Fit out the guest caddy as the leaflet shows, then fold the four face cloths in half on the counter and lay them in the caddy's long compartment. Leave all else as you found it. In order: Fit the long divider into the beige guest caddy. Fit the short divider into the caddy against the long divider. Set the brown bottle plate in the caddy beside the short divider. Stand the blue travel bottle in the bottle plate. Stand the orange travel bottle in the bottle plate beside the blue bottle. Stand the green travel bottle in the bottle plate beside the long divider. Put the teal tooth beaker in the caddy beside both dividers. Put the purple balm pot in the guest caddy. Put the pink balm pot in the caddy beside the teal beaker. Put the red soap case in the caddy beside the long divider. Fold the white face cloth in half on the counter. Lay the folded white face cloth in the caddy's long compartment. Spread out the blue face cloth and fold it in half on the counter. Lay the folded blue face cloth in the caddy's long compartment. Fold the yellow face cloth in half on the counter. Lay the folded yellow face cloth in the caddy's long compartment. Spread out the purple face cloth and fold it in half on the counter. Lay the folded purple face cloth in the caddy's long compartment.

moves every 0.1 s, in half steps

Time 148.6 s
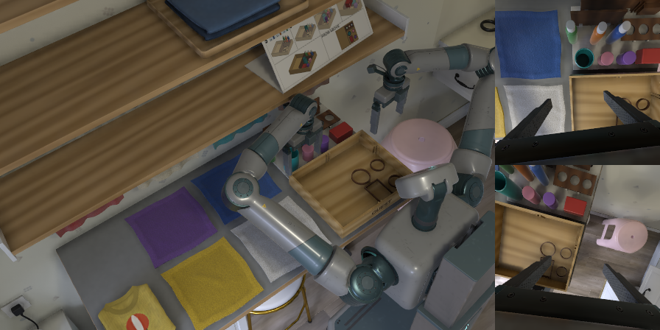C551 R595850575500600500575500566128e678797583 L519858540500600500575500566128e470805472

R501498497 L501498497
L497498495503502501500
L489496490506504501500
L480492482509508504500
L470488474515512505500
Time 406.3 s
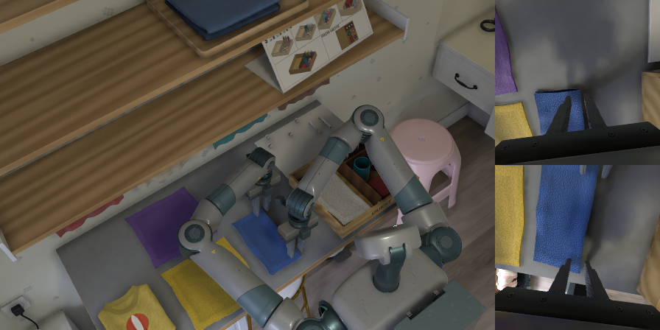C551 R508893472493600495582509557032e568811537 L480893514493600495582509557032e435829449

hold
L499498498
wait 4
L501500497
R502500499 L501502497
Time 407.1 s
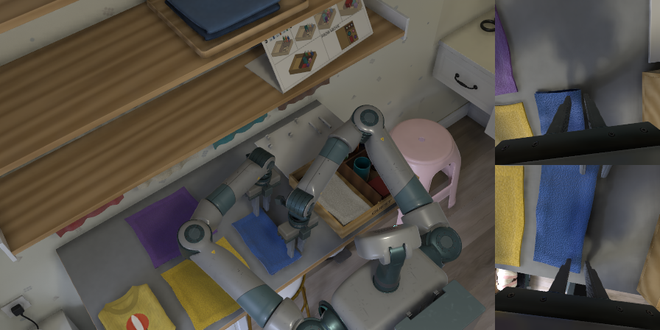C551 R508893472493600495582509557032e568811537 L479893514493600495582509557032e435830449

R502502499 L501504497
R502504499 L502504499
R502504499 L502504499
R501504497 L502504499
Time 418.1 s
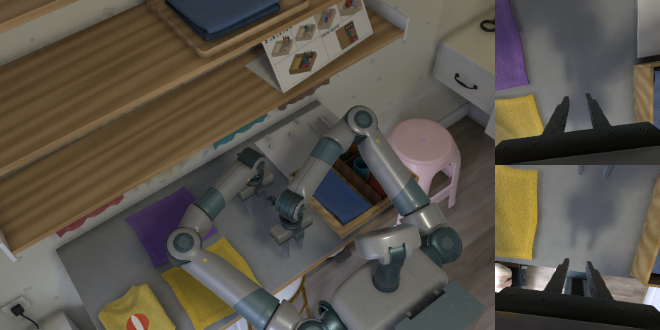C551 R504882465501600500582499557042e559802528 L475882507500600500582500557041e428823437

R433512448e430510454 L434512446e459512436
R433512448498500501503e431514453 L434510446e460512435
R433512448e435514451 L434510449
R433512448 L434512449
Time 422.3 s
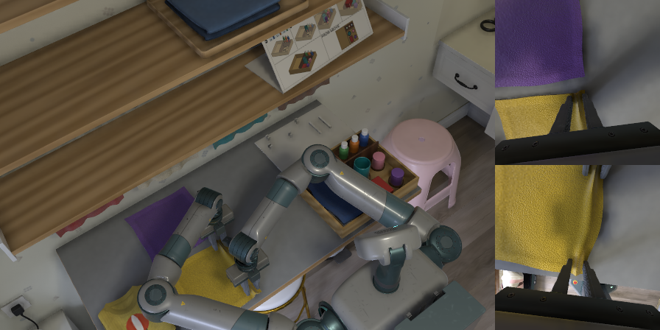C551 R470896441500600500582500557026e527814502 L443896483500600500582500557025e411834405

L502502499499500498497
hold
L503504501
R503502501500500500490 L503504501500500500490
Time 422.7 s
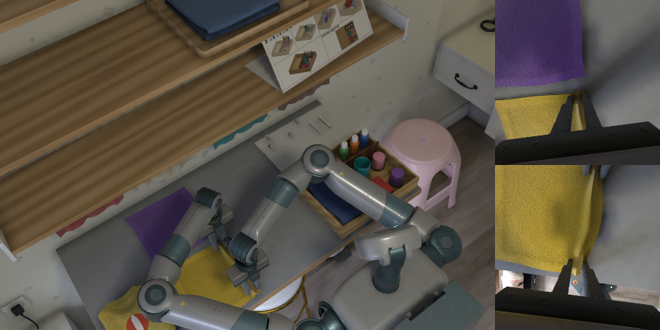C551 R470896441500600500582500557024e527814502 L443896483500600499582500557022e411834405

R503504501500500500490
R504504500500500500497 L503504498500500500497
hold
hold
hold
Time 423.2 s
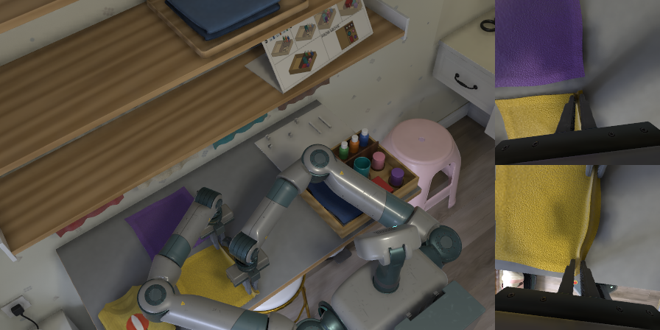C551 R470896441500600500582500557012e527814502 L443896483500600500582500557011e411834405

R503502501500500500494 L503504501500500500494
R503504501500500500494 L503504501500500500494
hold
hold
L502504499
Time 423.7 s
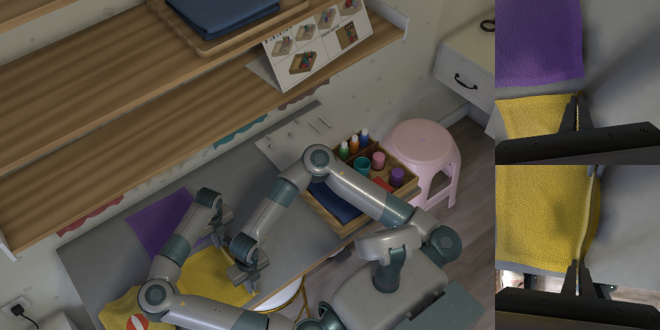C551 R470896441500600500582500557006e527814502 L443896483500600500582500557005e411834405

R504502500502500499490 L502504499500500500490
hold
R503504501
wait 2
R507498503499498498500 L507498503
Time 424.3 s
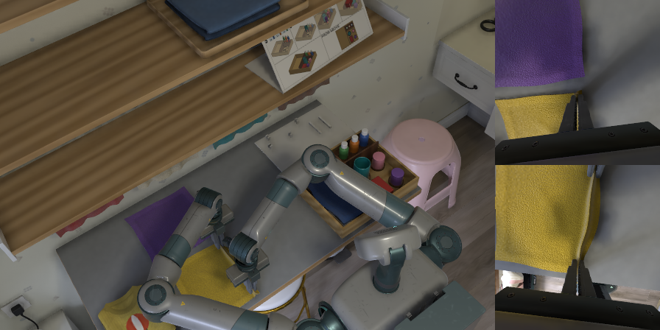C551 R470896441500600500582500557005e527813502 L443896483500600500582500557005e411834405

R513492506 L513494506
R523488514 L523490514
R531486521 L531486521502498499500
R539488530 L539488530
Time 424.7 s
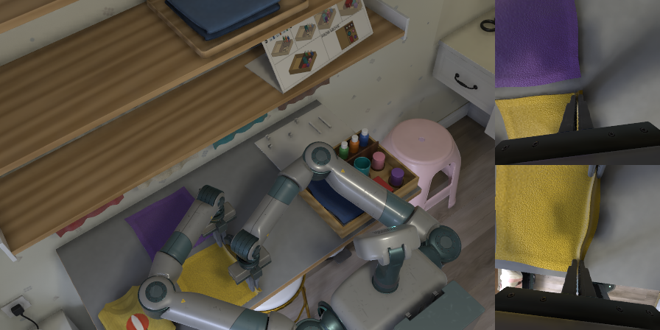C551 R473895443501600500582499557004e529813505 L445895485500600500582500557005e412833408

R545494536 L545492536
R550498540 L550498540
R553500540 L554498542
R554498542 L554498542
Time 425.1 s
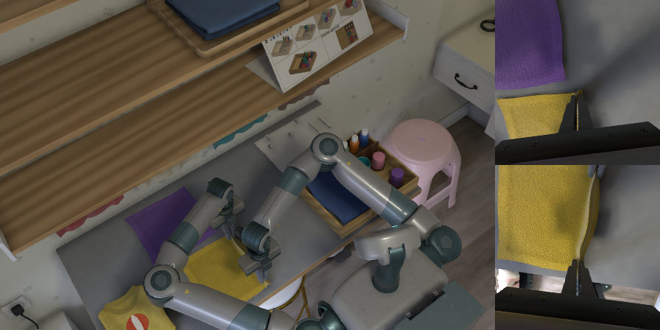C551 R481894449500600500582500558004e536811512 L453894492501600500582500557004e415832416

R554498542500500500500 L553498540
R553498540 L553498540e526492554
R553500540e548496543 L553498540
R551498541e549494542 L551498541
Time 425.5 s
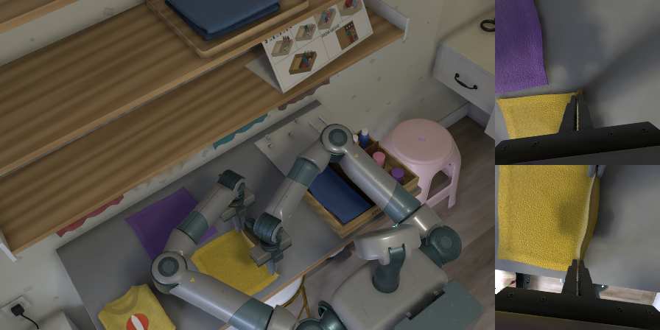C551 R489894457500600500582500558004e544811520 L462894499501600500582499557004e419831425

R552498543 L551498541
R553498540 L553498540
R555500539 L555498539
R555500536 L555498536
